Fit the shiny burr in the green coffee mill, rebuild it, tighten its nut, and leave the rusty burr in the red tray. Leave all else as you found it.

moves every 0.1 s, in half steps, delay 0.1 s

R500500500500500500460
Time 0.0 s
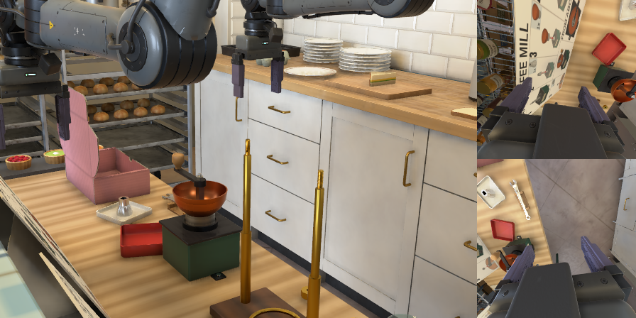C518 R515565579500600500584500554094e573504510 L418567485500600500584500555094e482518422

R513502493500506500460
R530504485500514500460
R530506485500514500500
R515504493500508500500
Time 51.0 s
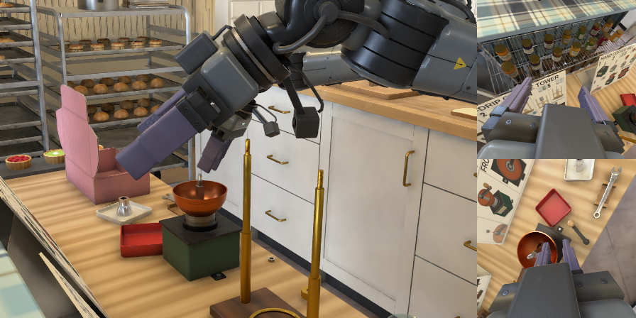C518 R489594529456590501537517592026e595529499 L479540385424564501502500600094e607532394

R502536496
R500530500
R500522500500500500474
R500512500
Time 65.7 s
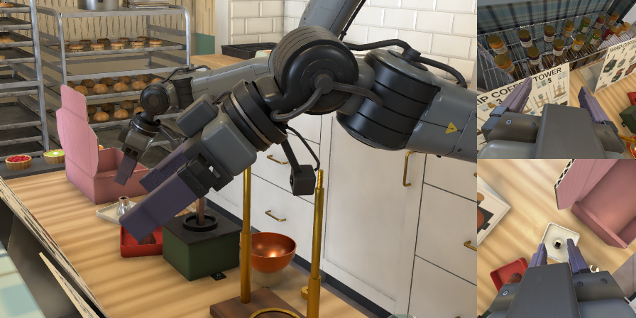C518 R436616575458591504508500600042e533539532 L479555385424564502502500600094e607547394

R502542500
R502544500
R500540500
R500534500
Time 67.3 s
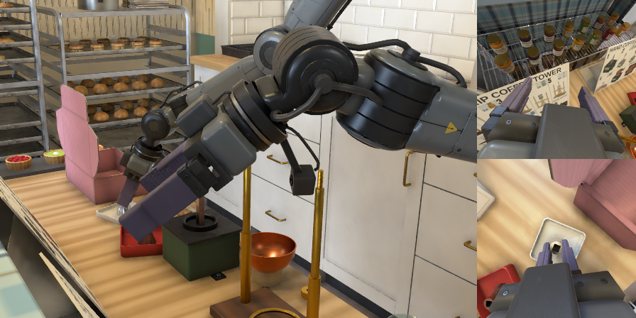C518 R436631575458591503508500600023e526534535 L479555385424564502502500600094e607547394

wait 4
R500498498 L500496498
R500484498e498484496 L500482498e500484500
R500466500e498466496 L500466500e500466498
R496450504e502458498 L500454502e500456498
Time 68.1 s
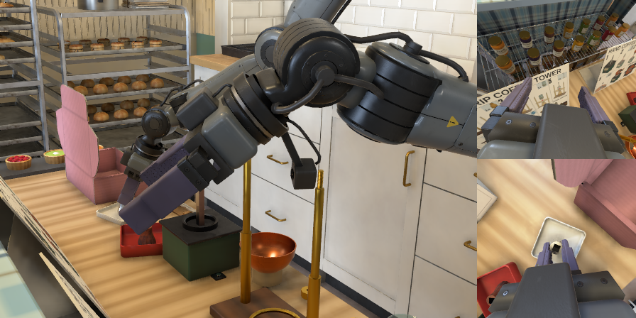C518 R437628574458591503508501600023e526533534 L479551385423564501502500600094e606545394

R498448502e508464497 L500452502e498460498
R500452500e506464499 L500456500e498460498
R500462500e498458502 L500464500e502460500
R500476502e489456505 L500478500e506462503
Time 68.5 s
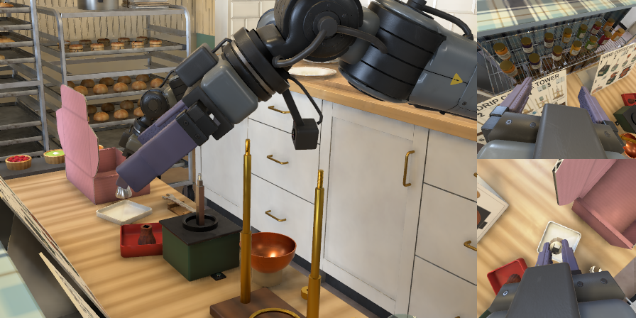C518 R436618574458591503508500600023e527525534 L479541385423564501502500600094e606536394

hold
hold
hold
hold
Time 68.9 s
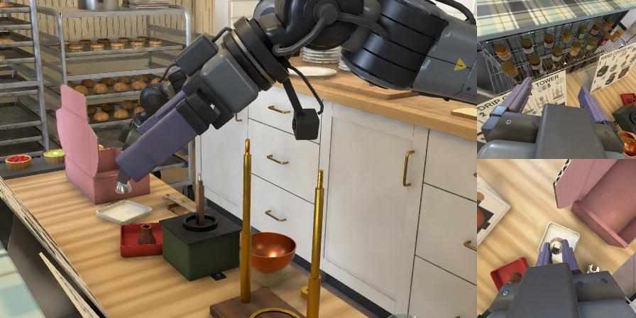C518 R436616575458591503508500600023e525519535 L479540385424565502502500600094e607532394

hold
R509482489
R518466476500502500500
R536458455500506500500
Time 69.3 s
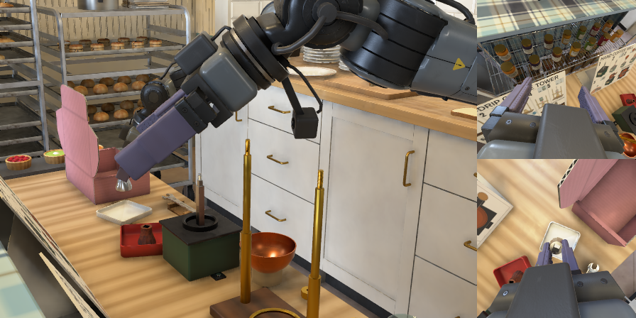C518 R438613573458591503508500600023e528521533 L478540385423564502502500600094e607532394

R546452442500510500500
R557452431500512500500
R559450425500514500500
R562452422500514500500
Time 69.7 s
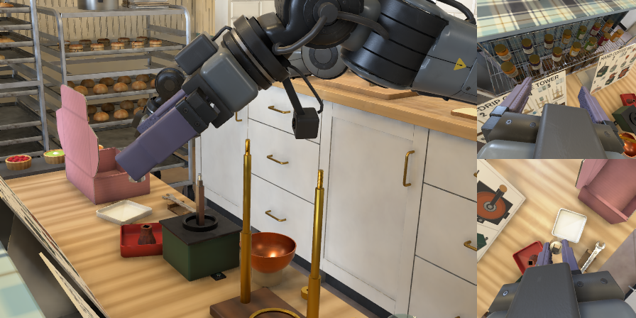C518 R449603560459591507516500599023e547531521 L479540385424564502502500600094e607532394

R562454420500514500500
R562456420500514500500
R562456420500516500500
R562458420500514500500
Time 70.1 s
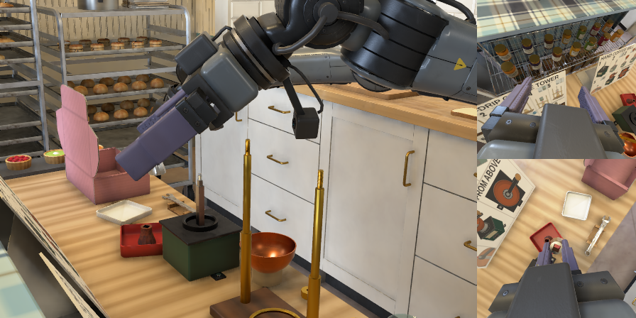C518 R462592542460591512527500596023e567535508 L479540385424564502502500600094e607532394

R562460420500514502500
R560462423500514500500
R555464429500510500500
R544470442500506500500
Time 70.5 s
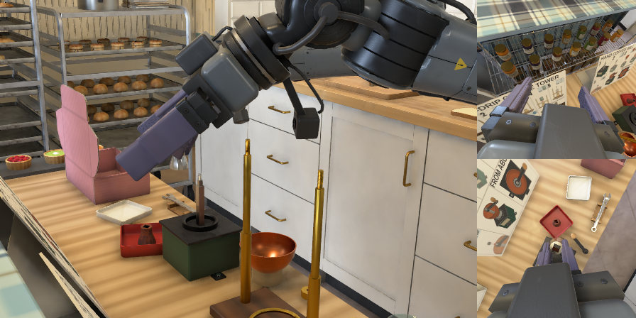C518 R476584525461591516537500593023e586531511 L479540385424564502502500600094e607532394

R534480455500504500500
R521488474
hold
R500500498
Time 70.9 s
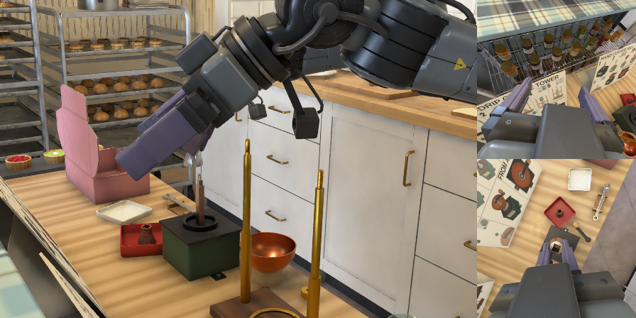C518 R483580517461590517539500592023e591527525 L479540385424564502502500600094e607532394

hold
hold
hold
hold
R513512493498506500500
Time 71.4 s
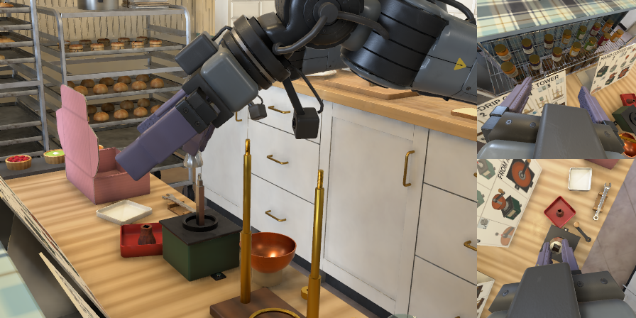C518 R483580517461590517539500592023e591527525 L479540385424564502502500600094e607532394

R523526488498510500500
R519536490
R506538497
R500532498
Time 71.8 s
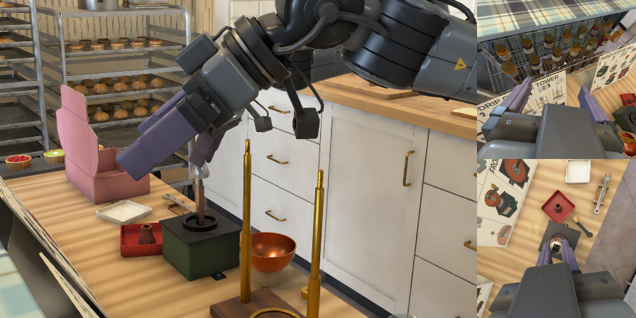C518 R486586515462591518543500590023e592526527 L479540385424564502502500600094e607532394

R500524500
R500518500
R500514500
R500508500
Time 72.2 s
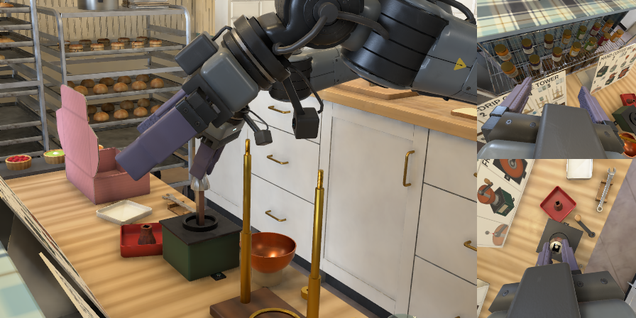C518 R486591515462591518543500590023e593527523 L479540385424564502502500600094e607532394

hold
hold
R500520500
R500542500
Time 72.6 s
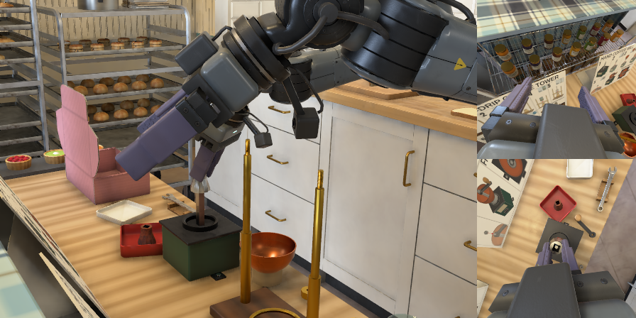C518 R486592515462591518543500590023e593527522 L479540385424564502502500600094e607532394

R500554500
R500554502
R500550500
R500540500
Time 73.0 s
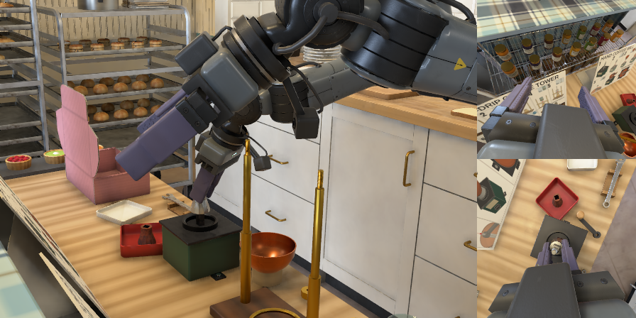C518 R486604515462591518543500590023e592529519 L479540385424564501502500600094e607532394

R500530500
R500522500500500500519
R500512500
hold
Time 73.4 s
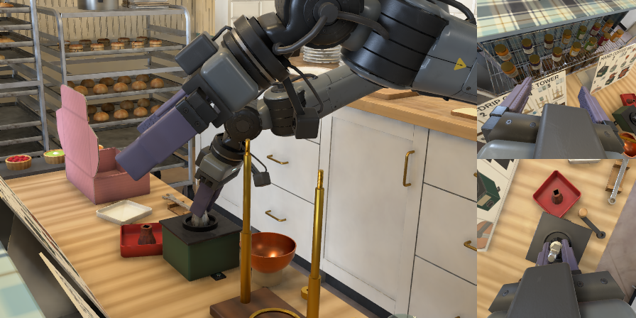C518 R486610515462591518543500590023e590529517 L479540385424564502502500600094e607532394

hold
hold
hold
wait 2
R500478500500500500484
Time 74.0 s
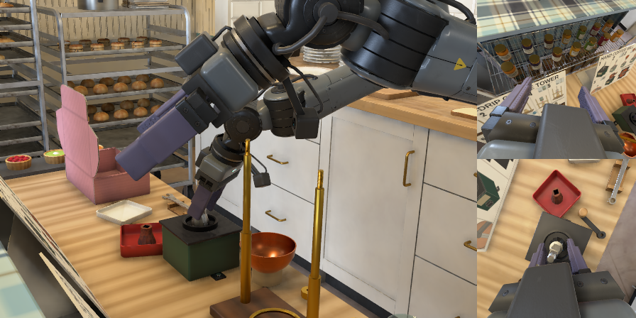C518 R486611515462591518543500590042e590530517 L479540385424564502502500600094e607532394

R504460498
R520462498498492500500
R543476496494482501500
R571496493490468503500
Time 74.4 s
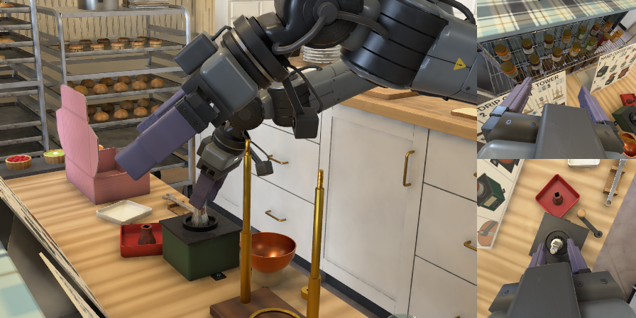C518 R487604515461591516541501591037e594528518 L478540385423564502502500600094e607532394

R592514487485458505500
R600526486483456504500
R596528485484458502500
R575524489486468501500
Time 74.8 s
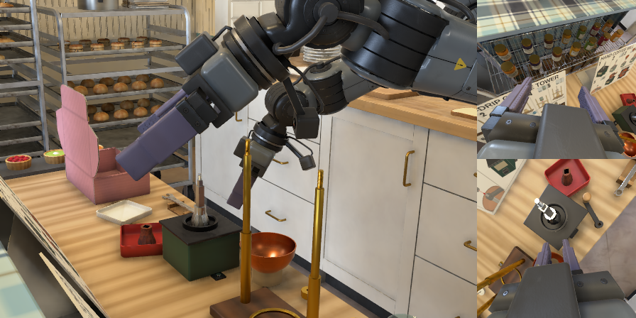C518 R506606512457590497514510598026e611519520 L479540385424564502502500600094e607532394

R551518493492482501500
R527512495496492500500
hold
hold
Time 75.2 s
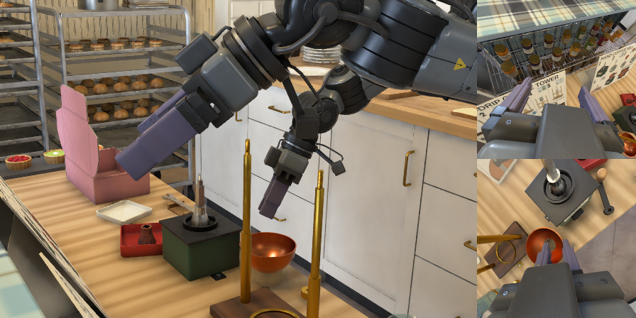C518 R518610510458589484498517599026e616513525 L479540385424564502502500600094e607532394

hold
hold
R498522504500498500500
R497544508
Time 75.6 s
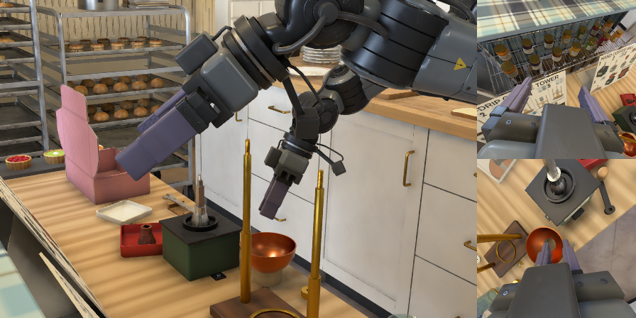C518 R518610511459590484498517598026e616513525 L479540385424564502502500600094e607532394

R497552506
R498548502
R498538502500500502500
R500526502
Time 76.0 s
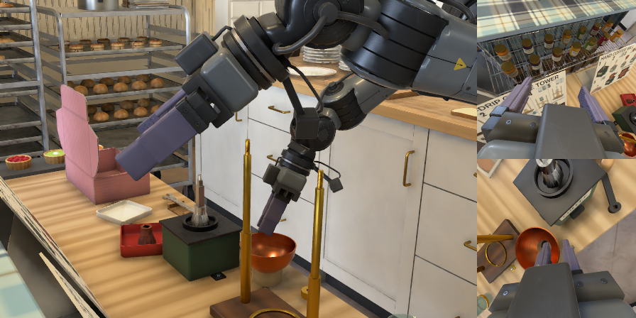C518 R517620512459589483497517598026e611517525 L479540385424564501502500600094e607532394

R502514500
hold
hold
R500500500500500500474
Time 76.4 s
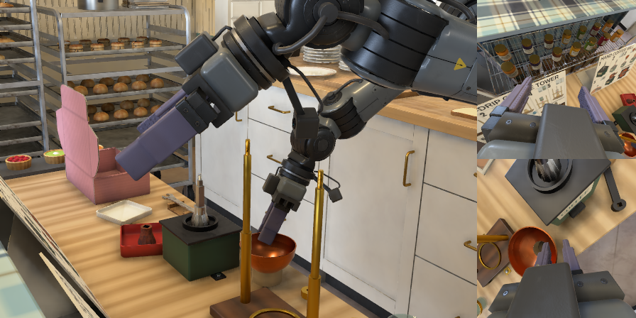C518 R517624512458589483497517598026e610518524 L479540385424564502502500600094e607532394

hold
hold
hold
hold
hold
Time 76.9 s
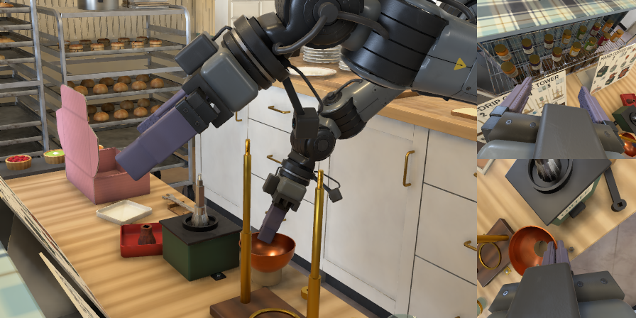C518 R517624512458589483497517598006e610518524 L479540385424564502502500600094e607532394

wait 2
R500488500
R500472500
R498444502498504500500
R498416504498510500500
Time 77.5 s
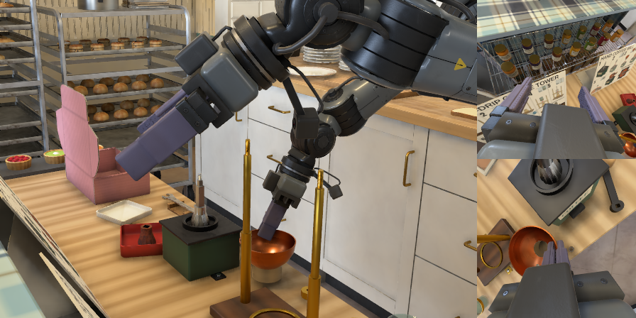C518 R517621512458589483497517599006e611517525 L479540385424564502502500600094e607532394

R493400505500516500500
R489394505500520500500
R485394509498522502500
R479394512498520502500
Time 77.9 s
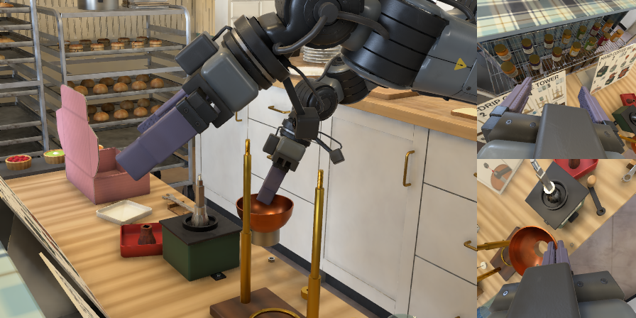C518 R516601513457590488508517598006e619511523 L479540385424564502502500600094e607532394

R468398517500520502500
R458404522500522500500
R441420528498522500500
R424436537498520502500
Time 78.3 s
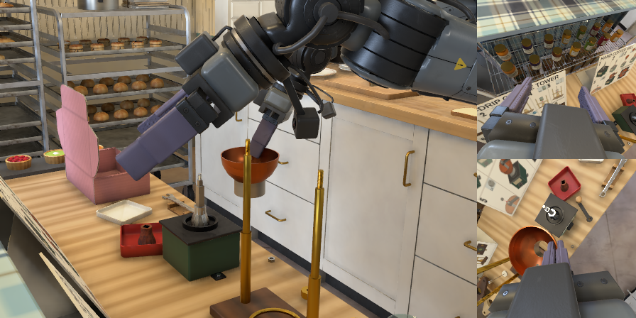C518 R510579516456590495524517596006e620510523 L479540385424564502502500600094e607532394

R418460542498518502500
R424482541500516500500
R447504529500512500500
R473520513
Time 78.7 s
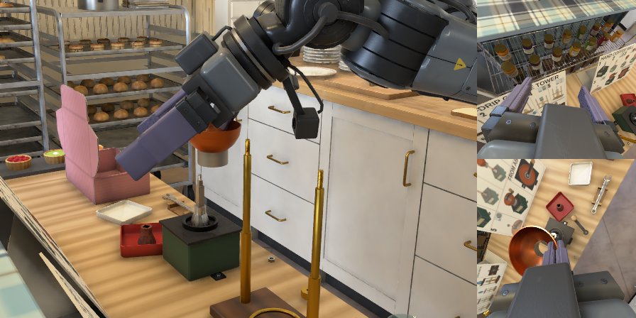C518 R494569525455589502537517591006e602521530 L479540385423564501502500600094e607532394

R492518503
hold
R498500500
hold
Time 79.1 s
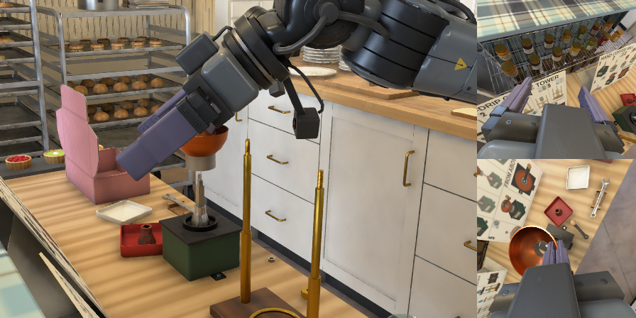C518 R490572527455589503539517591006e599522530 L479540385424564502502500600094e607532394

hold
hold
R500514498498500504500
R498532498500500504500
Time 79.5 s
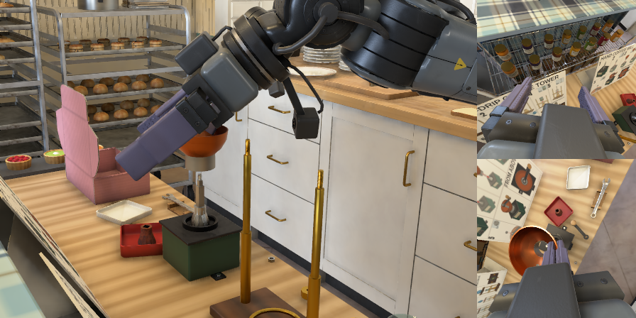C518 R490573527455589503539517591006e599522530 L479540385424564502502500600094e607532394

R500552498
R500566498500500502500
R502570500
R502566500
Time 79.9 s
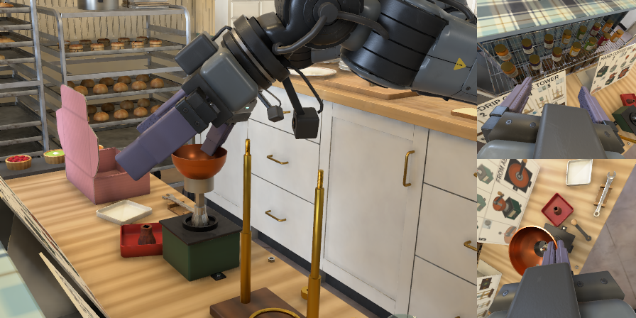C518 R490586526454589503539517590006e602521531 L479540385424564502502500600094e607532394

R500558500
R500550500
R500538500
R500528500e491502505
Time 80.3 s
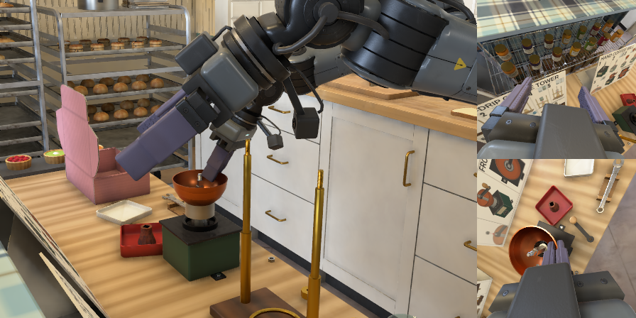C518 R490598527454589503539517591006e601521531 L479540385424564501502500600094e607532394

R500522498
R500518500500500500520
hold
R500502500
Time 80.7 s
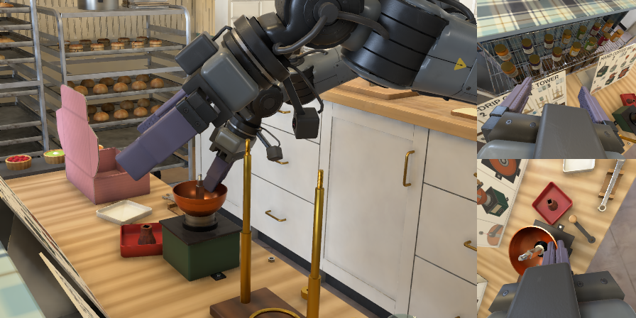C518 R490603526454589503539517591006e599522531 L479540385424564502502500600094e607532394

hold
hold
hold
hold
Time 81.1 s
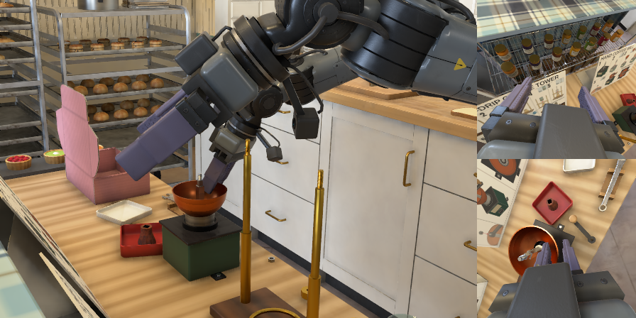C518 R490603526454589503539517591026e599522531 L479540385424564502502500600094e607532394

hold
R500480500500500500514
R502462502
R507462511502494498500
R512474523502486496500
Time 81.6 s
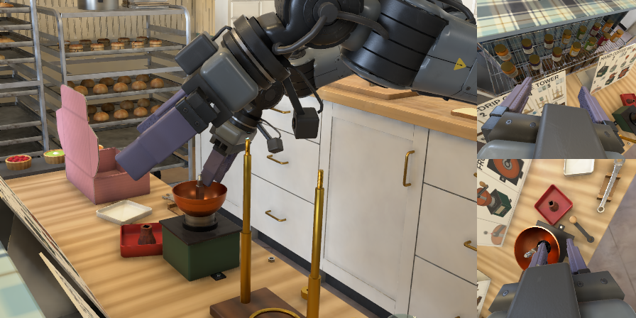C518 R490598527454589503538517591040e600521532 L479540385424564502502500600094e607532394

R522502542505476490500
R531534557507466487500
R532558561509458487500
R531572557511456487500
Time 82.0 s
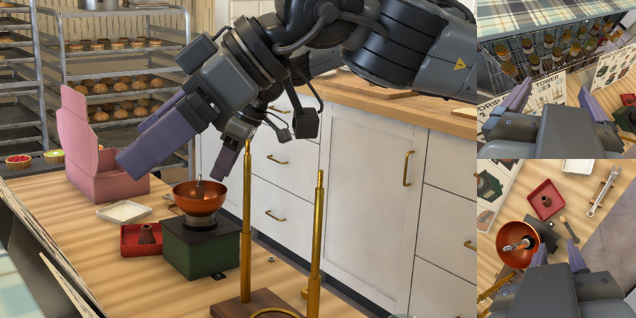C518 R495601537460592498519510598040e599518539 L479540385424564502502500600094e607532394

R524582543511456487500
R515582528511460487500
R509566515509474491500
R506544505506488497500
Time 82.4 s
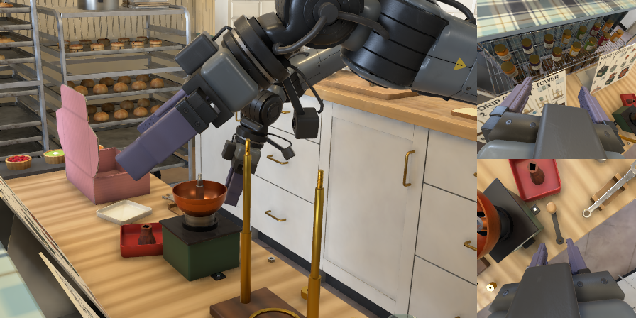C518 R500618545470595495489501599040e590517549 L479540385424564502502500600094e607532394

R504522500
R500508500500498500500
hold
hold
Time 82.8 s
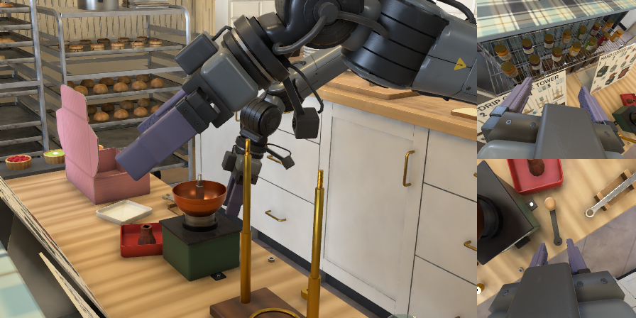C518 R500623546471596495485500599040e587518549 L479540385424564502502500600094e607532394

hold
R500516500
R500534500
R500542500500498500500
